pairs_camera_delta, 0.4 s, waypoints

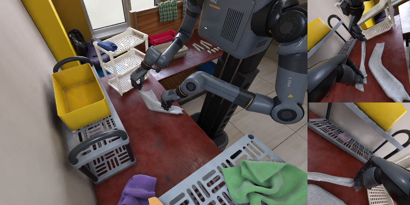R -89 -91 926, 3 66 75, -94 28 -20, 0, tips 15 41 125, 24 48 124, 6 53 127, -13 47 121. L 82 15 823, 3 66 75, 96 18 -20, 0, tips 16 -41 125, 24 -49 124, 6 -51 127, -13 -48 121. Base. Camera 743, -3 -66 -75

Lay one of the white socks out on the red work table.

R: position x=+39 y=+5 z=+48 rotation rx=+0.0 ry=-1.1 rz=-1.0 grip=+1 thumb thumb_x=+3 thumb_y=+18 thumb_z=-6 index index_x=-1 index_y=-5 index_z=-2 middle middle_x=+0 middle_y=-8 middle_z=-4 ring ring_x=-1 ring_y=+1 ring_z=+0 | L: position x=+39 y=+5 z=+48 rotation rx=-0.1 ry=-0.9 rz=-0.9 thumb thumb_x=+3 thumb_y=-18 thumb_z=-6 index index_x=+0 index_y=+7 index_z=-3 middle middle_x=+0 middle_y=+8 middle_z=-4 ring ring_x=+0 ring_y=+0 ring_z=+0 | base forward=+0 left=+0 turn_left=+0.0
